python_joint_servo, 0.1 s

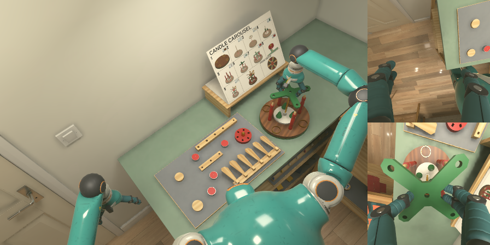R joints 123 82 -116 78 115 -83 -20, 500 -450 228, 3 -3 -100, 85 53 1, 55, tips 0 -37 145, 12 36 147, -12 36 147. L joints 115 117 -76 121 -61 108 -58, 270 418 314, 1 1 -100, 0 -100 -1, 126, tips 0 75 145, 12 -74 147, -12 -74 147. Torso joints 477. Base. Camera -161 193 1286, 56 -11 -82, -38 -92 -14
right.servo_j([2.150, 1.440, -2.029, 1.368, 2.009, -1.444, -0.346])
right.gripper.move(0.055)
right.move_thumb(0.000, -0.037, 0.145)
right.move_index(0.012, 0.036, 0.147)
right.move_middle(-0.012, 0.036, 0.147)
left.servo_j([2.014, 2.048, -1.329, 2.106, -1.064, 1.890, -1.007])
left.gripper.move(0.126)
left.move_thumb(0.000, 0.075, 0.145)
left.move_index(0.012, -0.074, 0.147)
left.move_middle(-0.012, -0.074, 0.147)
torso.move(0.477)
base.move(0.000, 0.000, 0.000)

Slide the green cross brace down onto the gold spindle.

right.servo_j([2.140, 1.439, -2.029, 1.367, 2.005, -1.434, -0.348])
right.gripper.move(0.041)
right.move_thumb(0.000, -0.023, 0.143)
right.move_index(0.012, 0.026, 0.145)
right.move_middle(-0.012, 0.027, 0.146)
